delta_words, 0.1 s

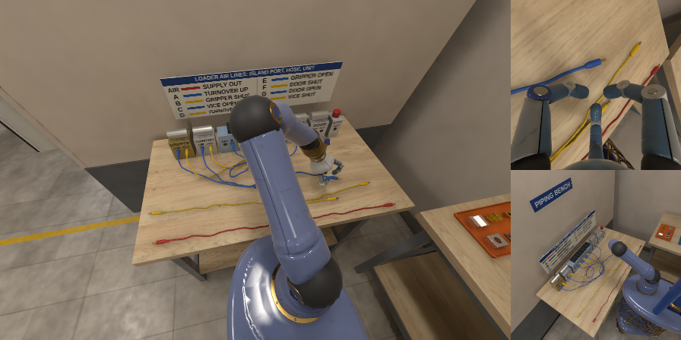R 309 647 477, 54 84 3, 47 -27 -84, 25, tips 0 -20 133, 18 10 132, -18 10 132. Base. Head -12 52. Camera 710, 0 79 62, 100 0 0

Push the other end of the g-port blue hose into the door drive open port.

R right 24 down 17 away 13 tipnear 1 cw 9 open 1t500500500i500500500m500500500 B500500500
